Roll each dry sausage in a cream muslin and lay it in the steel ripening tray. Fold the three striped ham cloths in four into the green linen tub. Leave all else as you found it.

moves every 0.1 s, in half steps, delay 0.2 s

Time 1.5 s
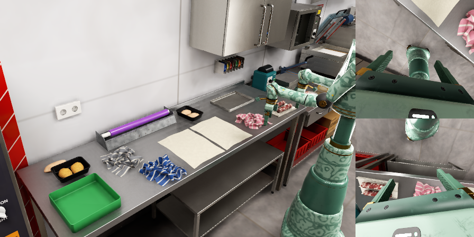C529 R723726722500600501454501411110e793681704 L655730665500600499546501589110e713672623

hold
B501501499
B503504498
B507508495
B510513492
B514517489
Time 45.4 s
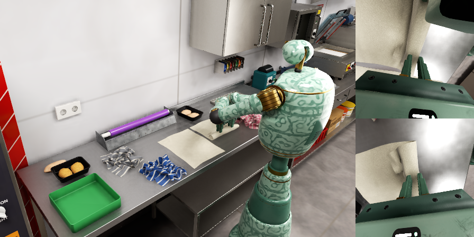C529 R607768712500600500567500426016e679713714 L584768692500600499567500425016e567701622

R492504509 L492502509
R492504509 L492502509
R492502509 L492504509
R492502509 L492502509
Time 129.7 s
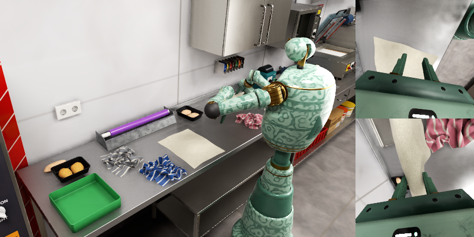C529 R620723742468588536558548434040e697714734 L577736673488598513566518427041e556679599

B502494499
B502493500
B502492500
B503491500
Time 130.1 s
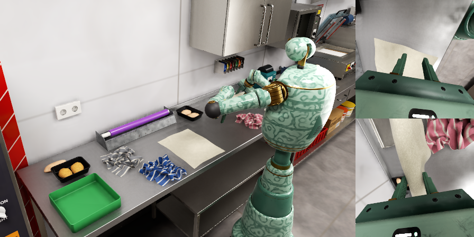C529 R621723743468588536558548434040e698714735 L578736675488598513566518427041e557679601

B503491500
B503490500
B503490500
B504490500
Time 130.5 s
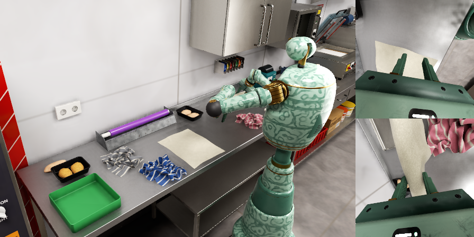C529 R623723747468588536558548434040e700714738 L580736678488598513566518427041e558679604

B504490499
B503490499
B503490500
L502498498 B503491500
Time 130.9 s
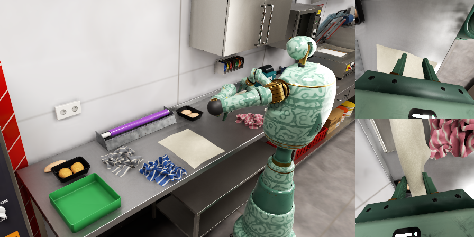C529 R626723751468588536558548434040e702714742 L583736682488598513566518427041e561679608

B503492500
B502493500
B502495500
B501496500
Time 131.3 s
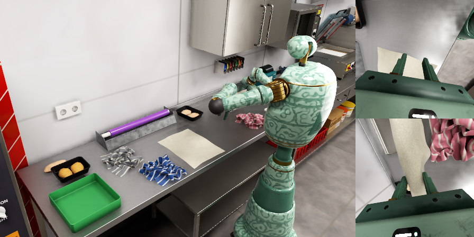C529 R628723754468588536558548434040e704714746 L585736686488598513566518427041e563679611

hold
B500498500
hold
B501498500
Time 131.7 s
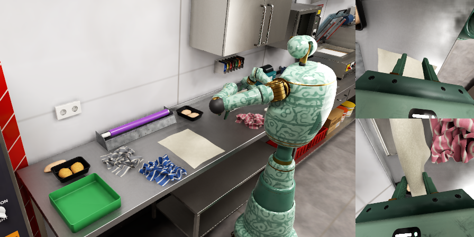C529 R628723755468588536558548434040e705714747 L585736687488598513566518427041e564679613

B501497500
B502496500
B502494499
B502493499
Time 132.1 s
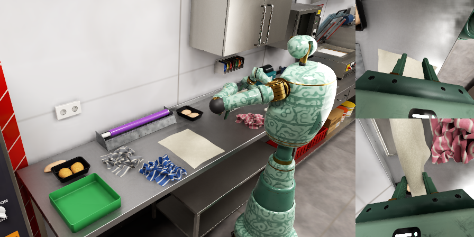C529 R629723756468588536558548434040e706714748 L586736688488598513566518427041e564679613

B502492500
B503491500
B503490500
B503490500
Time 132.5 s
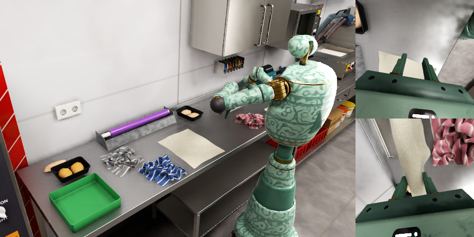C529 R630723759468588536558548434040e707714750 L587736690488598513565518426041e565679616

B503490500
B504490500
B504490500
B503490499
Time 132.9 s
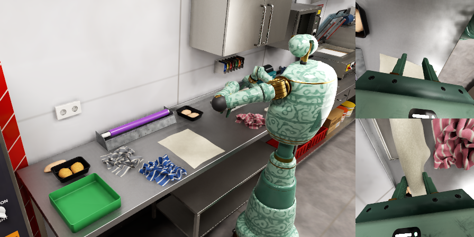C529 R633723763468588536558548434040e709714754 L590736694488598513565518426041e568679620

B503491499
B503491500
B502492500
B502493500
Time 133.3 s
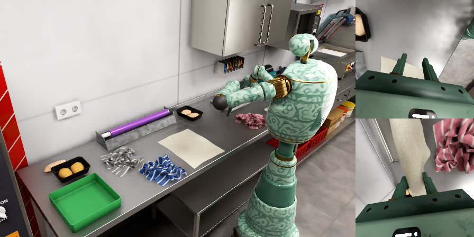C529 R635723767468588536558548434040e712714758 L592736698488598513565518426041e569679624

B502495500
B501496500
hold
B500499500
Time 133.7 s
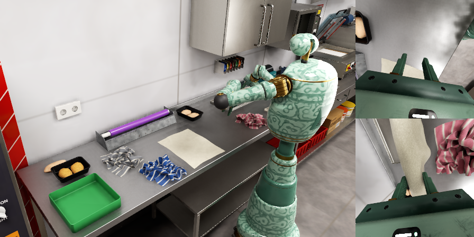C529 R637723769468588536558548434040e713714760 L593736701488598513565518426041e571679626

B501498500
B502496500
B502493500
B502492500
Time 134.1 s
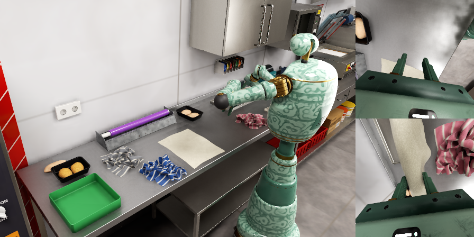C529 R637723769468588537558548434040e714714761 L594736701488598513565518426041e572679627

B502493500
hold
hold
hold
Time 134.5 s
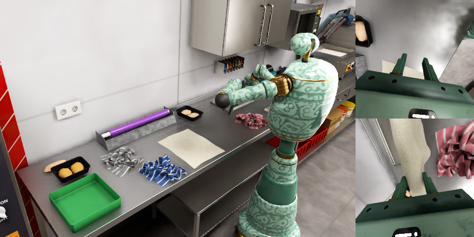C529 R639723772468588536558548434040e715714764 L596736704488598513565518426041e573679630

hold
hold
hold
hold
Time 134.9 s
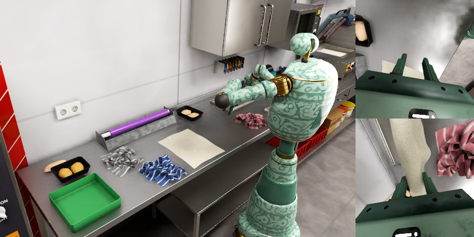C529 R638723772468588537558548434040e715714764 L595736704488598513565518426041e573679630

hold
R500502498e502498509 L500504498
R502514498e505496526 L502514500e498514502
R502530500e508502539 L502530500e498528502
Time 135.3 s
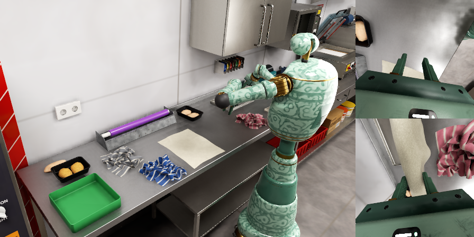C529 R638723772468588536558548434040e715714764 L595736704488598513565518426041e573679630

R500546500e509508543 L500546500e498540502
R498554500e510512539 L498556500e498548502
R500552500e507514534 L500554500e498548502
R502546500e504516529 L502546498e498544502
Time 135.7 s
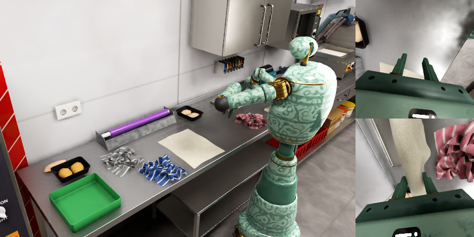C529 R639731772468588537558548434040e717715770 L595744704488598513565518426041e573684630

R502542498e502516527 L502542498e496542501
R500540498e501512527 L500540500e496540501
R500538498e500508529 L500540500e495540503
R500532498e497502532 L500534498e495538503
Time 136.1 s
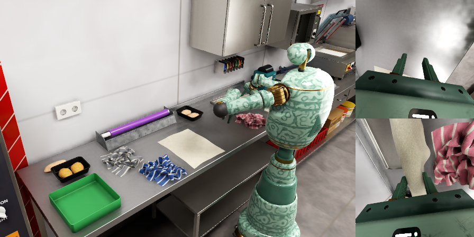C529 R638741772468587537557548434040e718718776 L595754704488598513565518426041e572694630

R502518498e495490534 L500520498e493528503
R502504500e497482524
hold
L502500498
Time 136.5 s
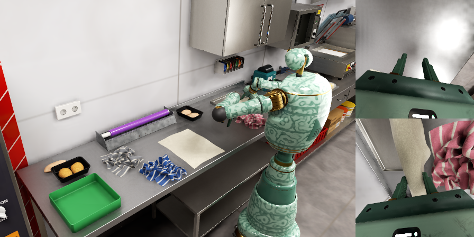C529 R638747772468587537557549434040e718719783 L595760704488598513565518426041e571701631

hold
hold
hold
hold
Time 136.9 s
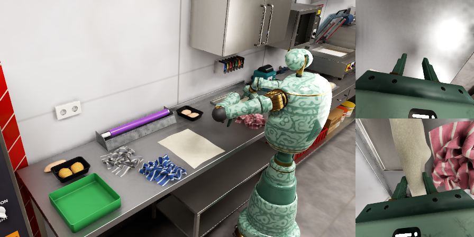C529 R639747772468588536557548434040e718717784 L595760704488598513565518426041e571701631

hold
hold
R505498517
R507500536
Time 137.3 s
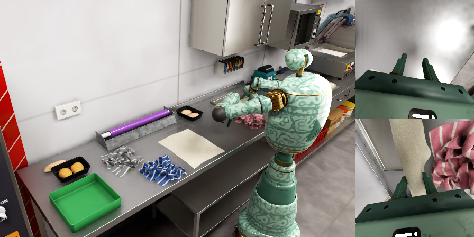C529 R639747772468588536557548434040e718717784 L595760704488598513565518426041e571701631

R510502549
R510502551502500500500
R508502551
R505504554502498500500
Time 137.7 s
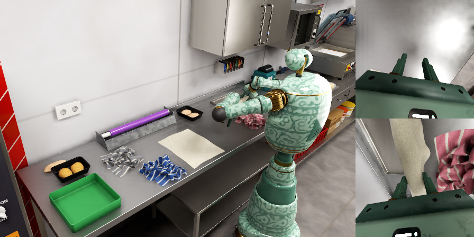C529 R640747778468588536558548434040e721717785 L595760704488598513565518426041e571701631

R503504556
R502506560502500502500
R500506557502500502500
R498506559
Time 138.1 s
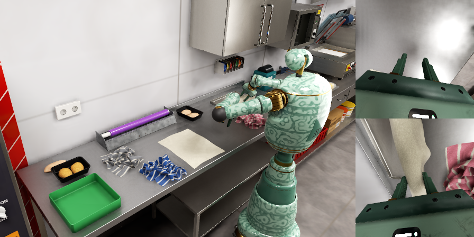C529 R641748791468587537558549435040e726717786 L595760704488598513565518426041e571701631

R494506558
R492508558
R489508555
R485508554502498502500
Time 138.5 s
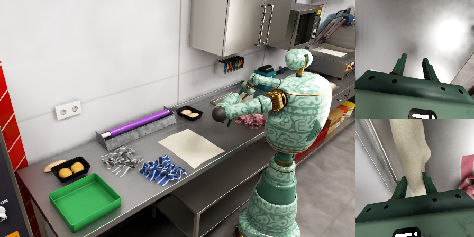C529 R640750804467587537558549435040e728716787 L595760704488598513565518426041e571701631

R483508554504498503500
R483510552
R479510551
R478510548502500502500
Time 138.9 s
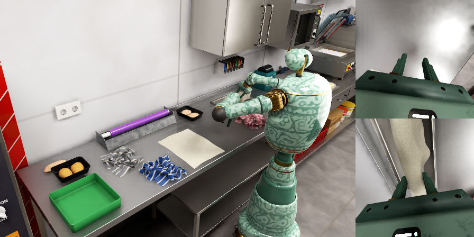C529 R637753815466586537558550436040e726716786 L595760704488598513565518426041e571701631

R478512548504500503500
R476512544
R476512544
R475512540502502502500
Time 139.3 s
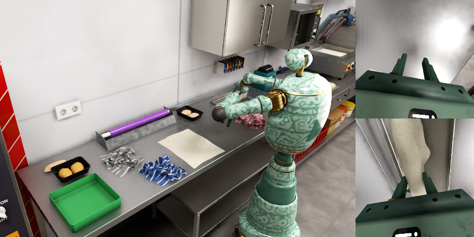C529 R632755824466586538558551436040e721715786 L595760704488598513565518426041e571701631

R474510535504502503500
R477508532
R486504519
hold
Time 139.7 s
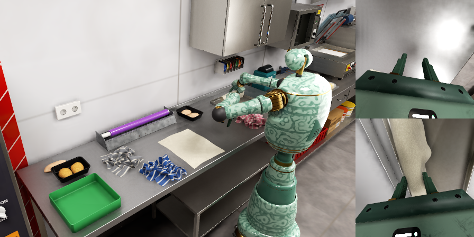C529 R627758834465585539557553437040e713714784 L595760704488598513565518426041e571701631

hold
hold
hold
hold
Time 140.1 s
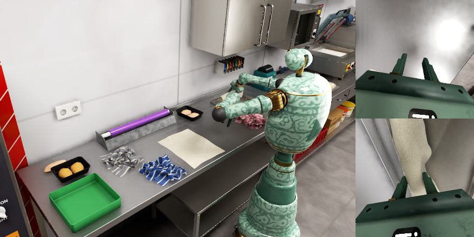C529 R625759836465585540557553437040e710713784 L595760704488598513565518426041e571701631

hold
R500496498
hold
hold
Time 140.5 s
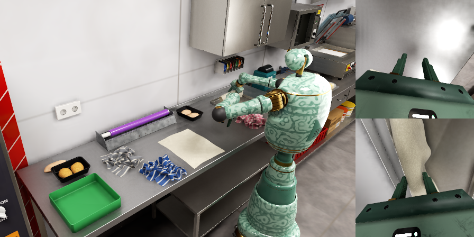C529 R625759836465585540557553437040e710713784 L595760704488598513565518426041e571701631

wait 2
R497498505502498502500
R496498511504498503500
R495496515505500503500
R492496517505500505500
R492498517505500505500
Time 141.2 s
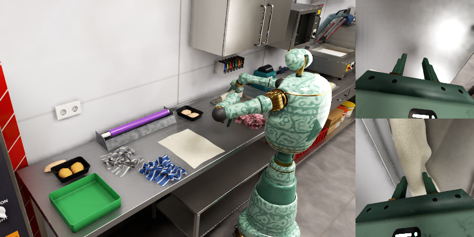C529 R625759837464584540557554438040e710713783 L595760704488598513565518426041e571701631

R493500515505500505500
R493500515505500505500
R491500514505500505500
R491502514505500503500
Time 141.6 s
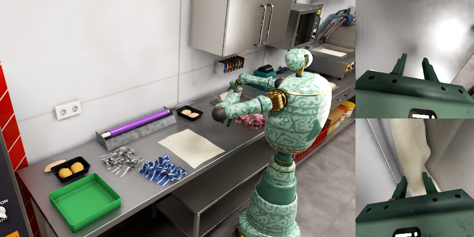C529 R623759840461582543555558439040e708713783 L595760704488598513565518426041e571701631

R489504512505500503500
R489506512
R490510510502500502500
R492512509
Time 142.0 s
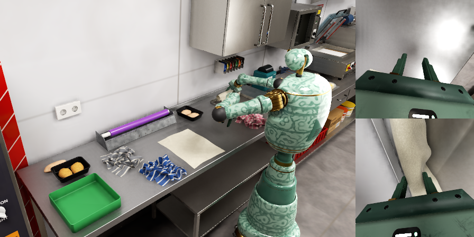C529 R621760844459579545553561441040e706712782 L595760704488598513565518426041e571701631

R497514504500500500500
R505512495497500495500
R511514488493500494500
R513512486493500492500
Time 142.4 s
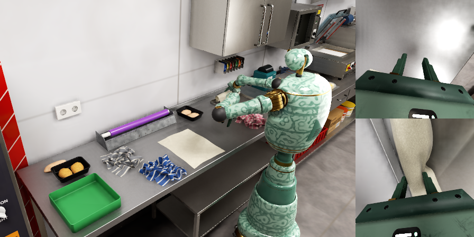C529 R619763846458579546553562442040e702712780 L595760704488598513565518426041e571701631

R513512484493500492500
R513510484493500492500
R513510486491500494500
R511508488493500494500
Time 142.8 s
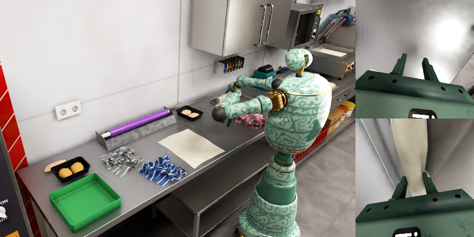C529 R621766844462582542555557439040e702712780 L595760704488598513565518426041e571701631

R511508488493500494500
R511508488493500494500
R510506490493500494500
R506504493
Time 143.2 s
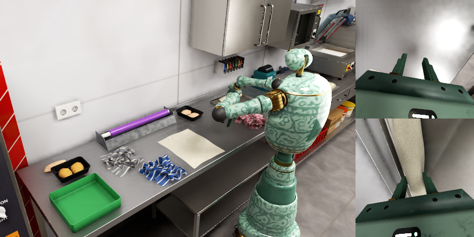C529 R624769841466586537558550436040e702713780 L595760704488598513565518426041e571701631

hold
hold
hold
hold
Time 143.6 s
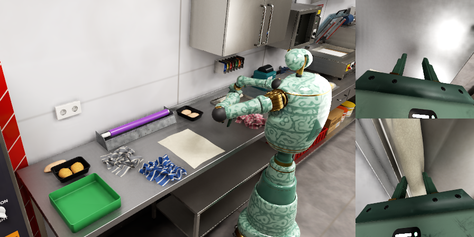C529 R625770839468588535559547435040e702713780 L595760704488598513565518426041e571701631

hold
R502502498
R505506497498500498500
R505508495
R500498500500500500500
R500498502498500500500
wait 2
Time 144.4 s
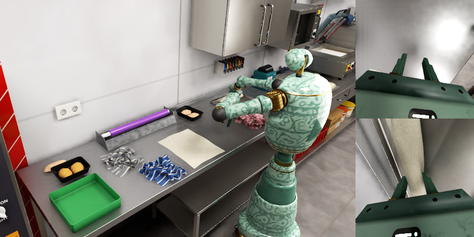C529 R625770839468588535559547435040e702713780 L595760704488598513565518426041e571701631

hold
hold
R498498500498502498512
R497498504499502496526
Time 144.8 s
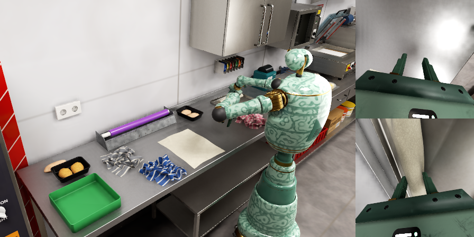C529 R625770839469589534559546434040e701712780 L595760704488598513565518426041e571701631

R497496505
R497494505500500498504
R498492502500500500500
R500490500
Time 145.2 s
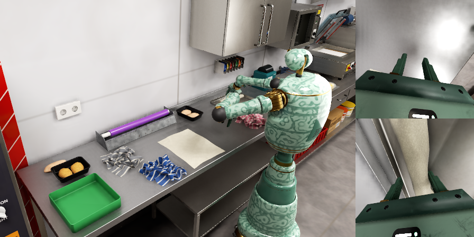C529 R624769840471590534560545433066e698711779 L595760704488598513565518426041e571701631

R507484495
R510472490
R513460484
R518454483
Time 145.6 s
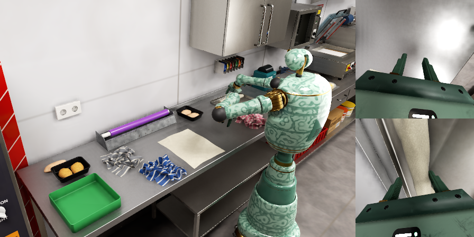C529 R624767840471590534560544433070e699710779 L595760704488598513565518426041e571701631

R529460479498500500500
R539468478495500497500
R546470477495502497500
R545472479495502497500
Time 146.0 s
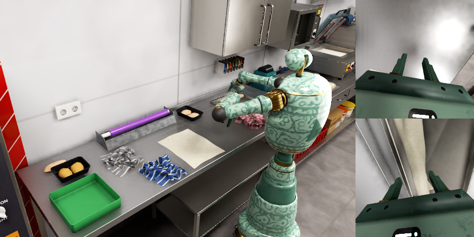C529 R629758836471590533560544433070e707712783 L595760704488598513565518426041e571701631

R532482486496500497500
hold
hold
hold
